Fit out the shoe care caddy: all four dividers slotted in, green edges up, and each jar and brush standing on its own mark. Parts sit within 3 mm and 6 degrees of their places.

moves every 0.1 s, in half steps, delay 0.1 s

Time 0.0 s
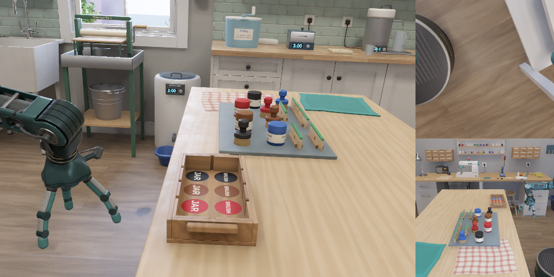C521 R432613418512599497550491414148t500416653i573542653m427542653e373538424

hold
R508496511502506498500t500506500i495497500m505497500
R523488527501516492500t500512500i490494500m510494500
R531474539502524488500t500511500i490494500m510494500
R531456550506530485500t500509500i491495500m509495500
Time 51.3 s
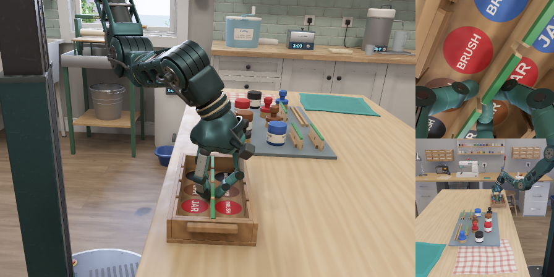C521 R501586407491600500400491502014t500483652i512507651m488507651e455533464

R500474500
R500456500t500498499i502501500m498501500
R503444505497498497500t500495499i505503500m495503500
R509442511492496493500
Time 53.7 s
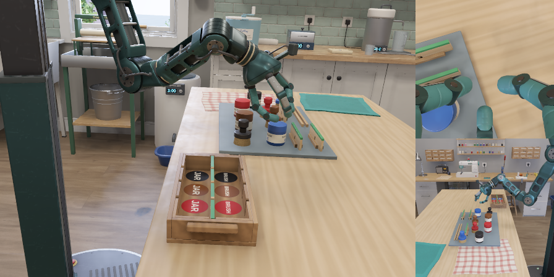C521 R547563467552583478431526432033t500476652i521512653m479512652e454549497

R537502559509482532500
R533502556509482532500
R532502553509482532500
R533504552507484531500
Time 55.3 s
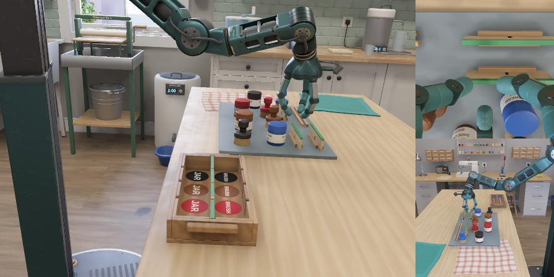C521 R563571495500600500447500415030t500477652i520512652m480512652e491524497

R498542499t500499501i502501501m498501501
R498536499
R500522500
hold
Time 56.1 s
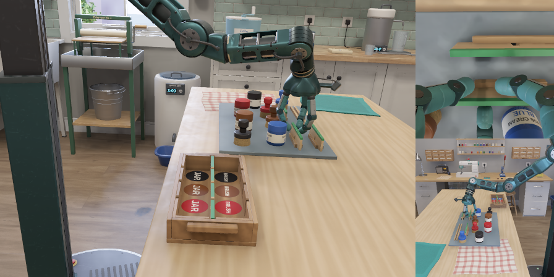C521 R563581495500600500447500416026t500479653i518511652m482511652e490525497

Rt500505500i496498500m504498500
Rt500505500i496498500m504498500
Rt500505500i496498500m504498500
Rt500505500i496498500m504498500
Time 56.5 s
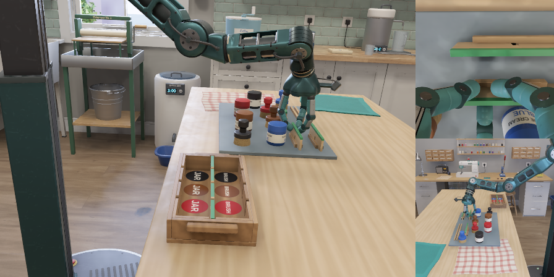C521 R563581495500600500447500415015t500486653i514508652m486508652e490525497

Rt500505500i496497500m504498500
Rt500501500i496497500m500500499
Ri495497500
Ri495497499m500500499
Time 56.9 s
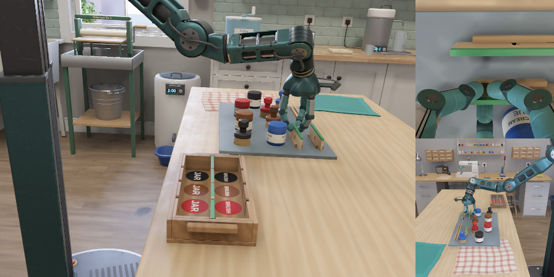C521 R563581495500600500447500416009t500489653i510506653m487508653e490525497

Ri495497500
Rt500505498i495497497m505497498
Rt500511495i488493492m513493493
Rt500516492i482490486m520489488
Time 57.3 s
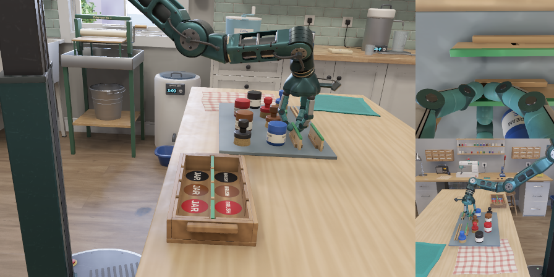C521 R563581495500600500447500415005t500490652i506504653m487508652e490525497

Rt500514491i481489485m520488487
R500496500i482490486
R500476500t500513492
R500456500
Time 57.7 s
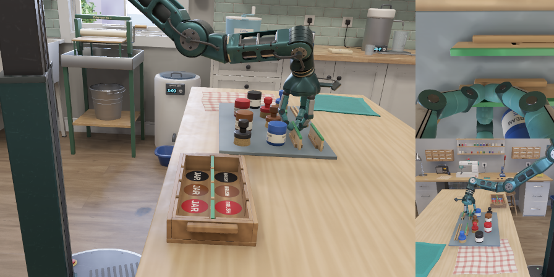C521 R563580495500600500447500415002t500493651i505503651m488507652e490525497

R500448500
R499452502
R500470500
R500490500
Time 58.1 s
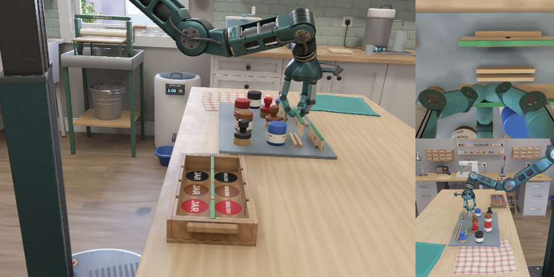C521 R563570495500600500447500415002t500493651i505503651m488507652e491524497

hold
hold
R494496479500508500500
R484492456500518500500
R475494432502526501500
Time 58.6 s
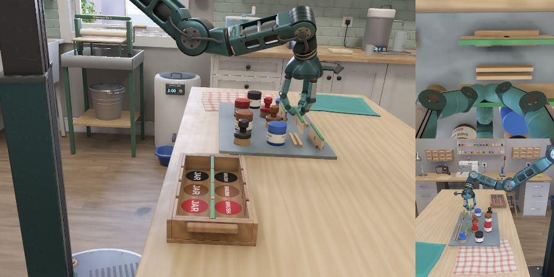C521 R563570493500600500445500417002t500493651i505503651m488507652e490524496

R469496416502534501500
R465496408501538498500
R465496408500538500500
R463498407500538500500
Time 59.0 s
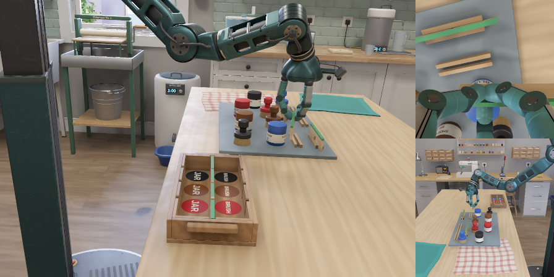C521 R557568476501600501427501432002t500493651i505503651m488507652e484528489

R463498407500536500500
R459500406502536501500
R459498406502538501500
R457498408500538500500
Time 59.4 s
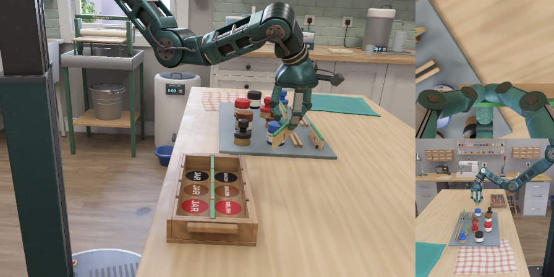C521 R548568456501600502411502454002t500493651i505503651m488507652e478529481

R456498410500538500500
R454500409500538500500
R454500409502538501500
R454500411501536502500
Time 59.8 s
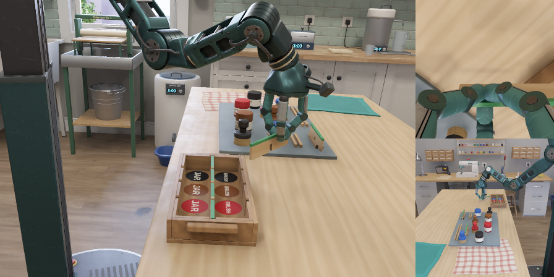C521 R539568436502600503402502482002t500493651i505503651m488507652e473529473

R451500412499536502500
R449500412500538500500
R449500412502538501500
R449500414502538501500
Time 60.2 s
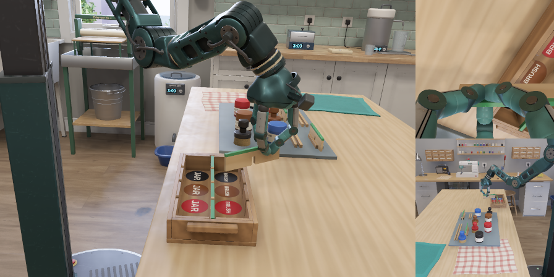C521 R528568417502600504400501510002t500493651i505503651m488507652e468527465

R446502415499536502500
R446504417499536502500
R447506419499536502500
R456506437500528500500
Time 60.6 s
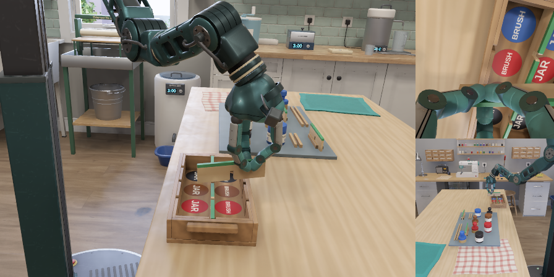C521 R517569399502600505407500537002t500493651i505503651m488507652e463522457

R469506457500520500500
R485506479
hold
hold
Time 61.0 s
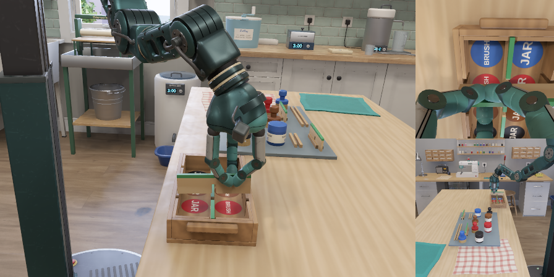C521 R510570388503600505414500551002t500493651i505503651m488507652e461518452

hold
hold
hold
R499504504
R498510508501500502500
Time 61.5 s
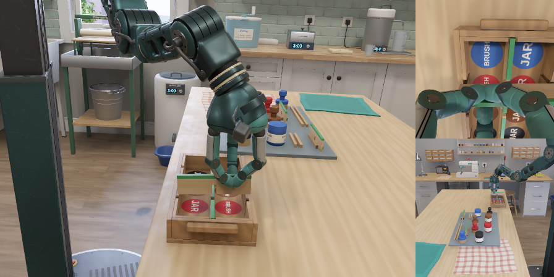C521 R510570388502600504414500551002t500493651i505503651m488507652e461518452

R500514506
R501512502
R498508499
R496508501
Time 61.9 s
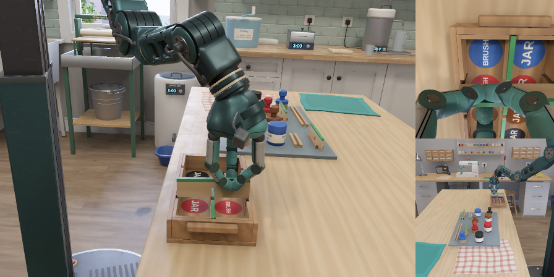C521 R510572389501600505414498551002t500493651i505503651m488507652e461519453

R498508501499500502500
R502508501501500504500
R504508501500500506500
R502508499500500506500
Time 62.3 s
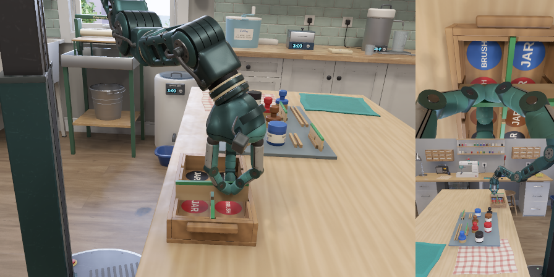C521 R509574390500600505414497551002t500493651i505503651m488507652e461519453

R502506501
hold
hold
hold
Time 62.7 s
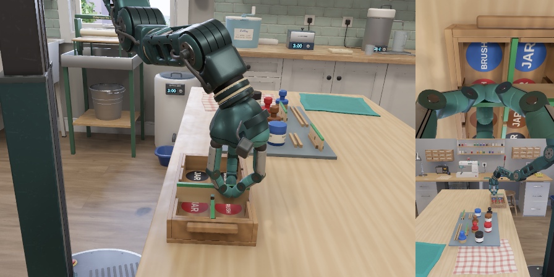C521 R510576389497600505414495551002t500493651i505503651m488507652e463517452

R500508500
R500518500
R500522500
R500520500
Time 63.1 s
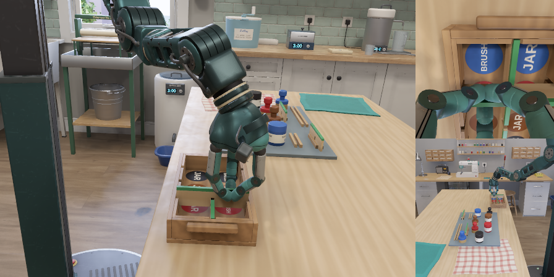C521 R510578389497600505414495551002t500493651i505503651m488507652e463517452

R500520500
R500518500
R500510500
hold
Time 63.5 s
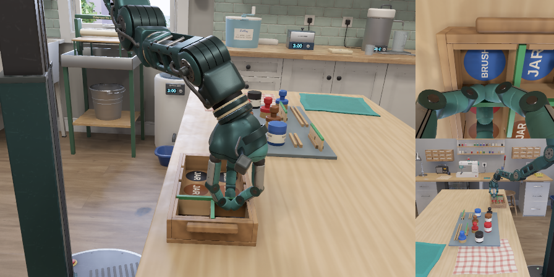C521 R510582389497600505414495551002t500493651i505503651m488507652e463516452

hold
R499500502t500511494i485491489m517490490
Rt500503498i494497495m510494495
R499500502t500493501i505503500m501500500
R499498504t500490502i509505501m497502501
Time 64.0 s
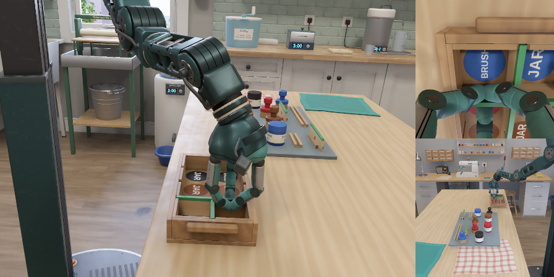C521 R510582390497600505414495551002t500493651i506503651m488507652e463517452

R499496504t500490502i510506502
R499492502t500493501i509505502
R501474502t500497500i507504501
R504452507496498499500t500496500i508504501m498501500
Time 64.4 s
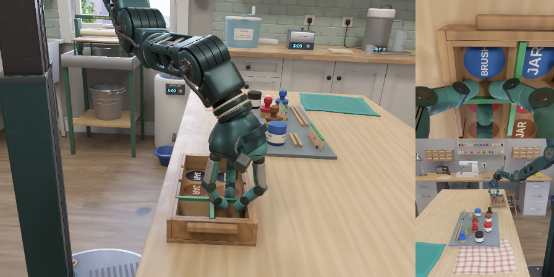C521 R510581390497600505414495551017t500483652i514508652m485509653e463517452

R514440523490492493500t500493500i507504500m494504500
R523438542484488489500t500494500i504502500
R529444557481484486500
R534454567477482480500
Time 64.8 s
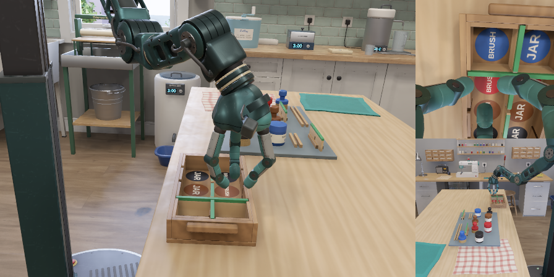C521 R513570394501600498411502546031t500476652i522512653m481511653e461525458

R537468572475480478500
R538476576475478480500
R537482578477478479500
R537488580477478479500
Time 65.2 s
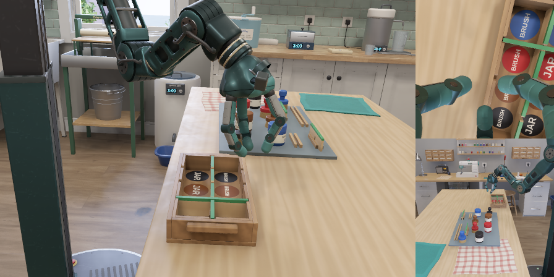C521 R521562409517597481408523531033t500475652i522513653m479512653e458538472

R539494585477476479500
R541498587480476477500
R541500594482474478500
R541502600481474480500
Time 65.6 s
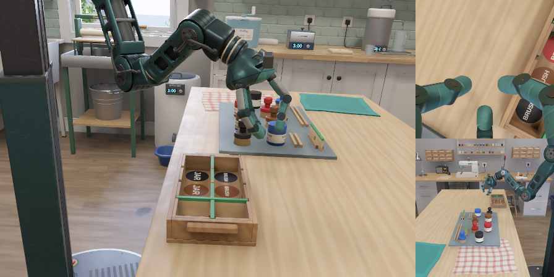C521 R530560427537588470409541510033t500475652i522513653m479512653e452547487

R540502602486472483500
R540502602493472489500
R540500602495472496500
R541502606496472499500
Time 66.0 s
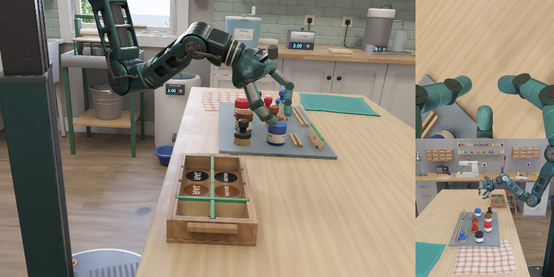C521 R539560448553579470415551487033t500475652i522513653m479512653e446552499

R539502606498472501500
R535500607498472501500
R533498606498472501500
R532500608499472502500
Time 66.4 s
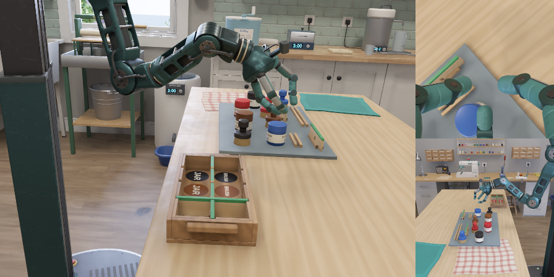C521 R547560472558579479420550468033t500475652i522513653m479512653e447553504

R532500608499472502500
R530500607500472506500
R529500607500472513500
R526498608500472521500
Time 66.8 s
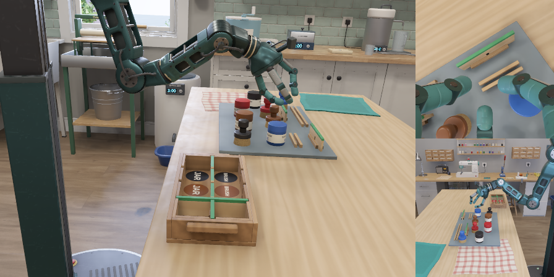C521 R554560495559580490427548452033t500475652i522513653m479512653e451552507

R525500606500472527500
R524498601500474529500
R522500594499474531500
R519502591499476531500
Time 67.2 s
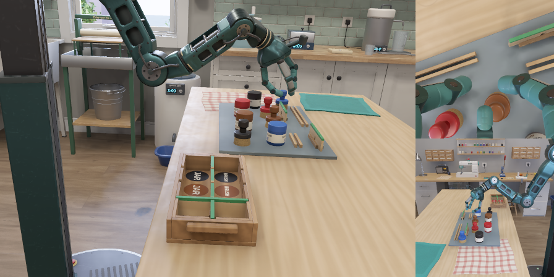C521 R559560518544590500430534437033t500475652i522513653m479512653e464547511

R517504589497476530500
R515506588495476532500
R516512586495478532500
R515518584495480532500
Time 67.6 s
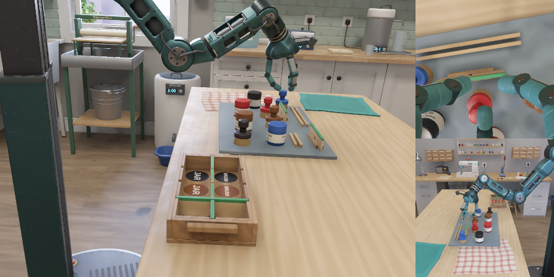C521 R562561538521598503437516424033t500475652i522513653m479512653e480537518

R510524572494482525500
R507530552495486517500
R503526530497492511500
hold
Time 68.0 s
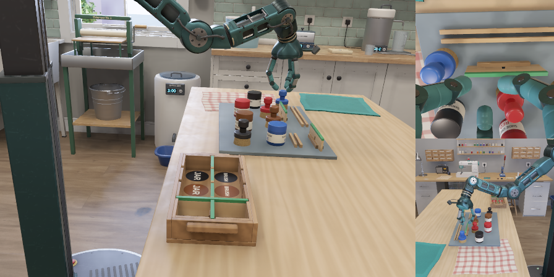C521 R564567553502600500446501416033t500475652i522513653m479512653e491525526

hold
hold
hold
R504518493502500499500t500503500i498499500m502499500
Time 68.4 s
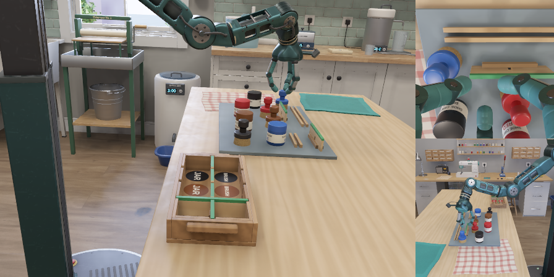C521 R564568554499600499447499415033t500475652i522513653m479512653e492523527

R506534487t500504499i494497498m506496498
R503544489t500502500i498499500m502499500
R502544492t500504499i494497498m506497498
R501542496t500500501i501501501m498501501
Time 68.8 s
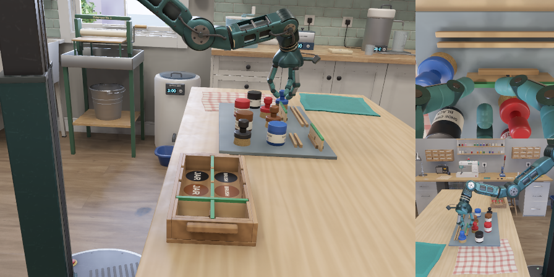C521 R565574553500600500447500415026t500478652i518511652m482510652e491524526

R500536500
R499522502
Rt500499500
hold
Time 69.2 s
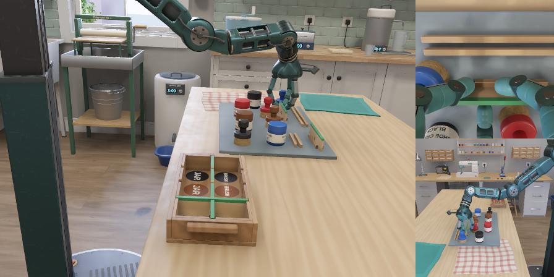C521 R565581552500600500447500415027t500478653i519511652m481511653e491525525

Rt500504500i497499500m503498500
Rt500506500i495497500m505497500
hold
Rt500506500i495497500m505497500
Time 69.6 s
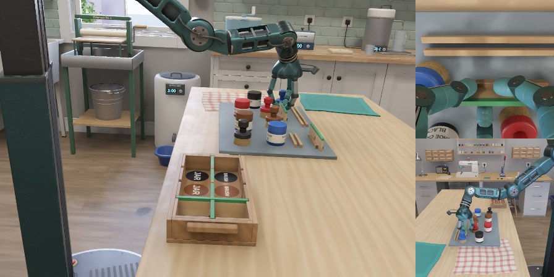C521 R565581552500600500447500415020t500482653i516509653m484509653e491525525

Rt500506500i495497500m505497500
Rt500506500i495497500m505497500
Rt500506500i495497500m506497500
Rt500506500i495497500m501499499
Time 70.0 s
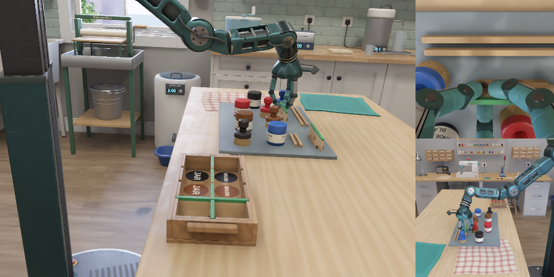C521 R565581552500600500447500415009t500488653i511506653m488507654e491525525

Rt500507499i494497499
Rt500502499i494497499
Rt500507496i492496495m514492493
Rt500512493i485492489m522488488
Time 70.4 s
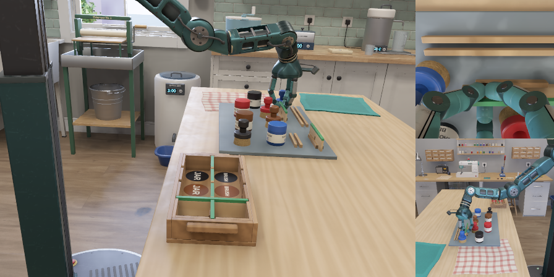C521 R565581552500600500447500415005t500492653i507504653m486508654e491525525

R500496500t500517489i480489484m525486484
R500478500m525486484
R501456498i482489486
R501448498t500515491
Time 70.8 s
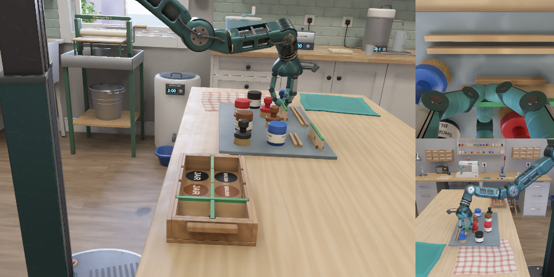C521 R565579552500600501447500415001t500494652i506503652m488507653e491525525

R500452500
R500470500
hold
hold
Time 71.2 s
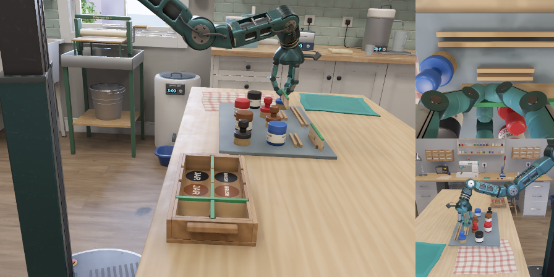C521 R565570552500600500447500415001t500494652i506503651m488507653e492524526

hold
R497484482500504500500
R493470462501512498500
R489468434500520500500
R483472409502526501500
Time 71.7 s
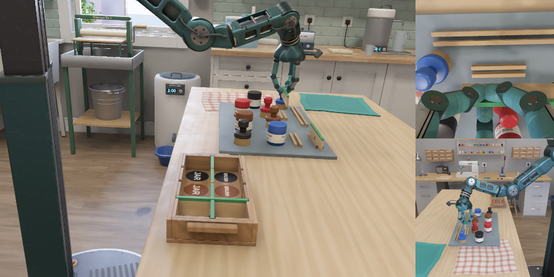C521 R565567548501600501444501417001t500494652i506503651m488507653e491525524

R481480396502528501500
R480488392502530501500
R478494393500532500500
R475496394500530500500
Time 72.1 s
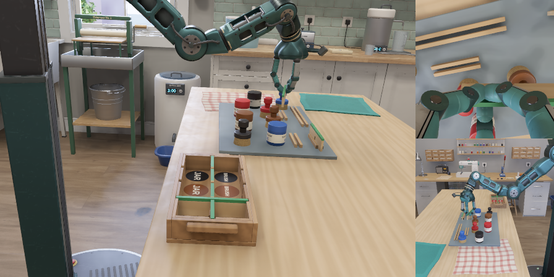C521 R561562527501600502428502431001t500494652i506503651m488507653e487530514

R473498396500530500500
R473500394502530501500
R471500395501530502500
R471500395501530502500
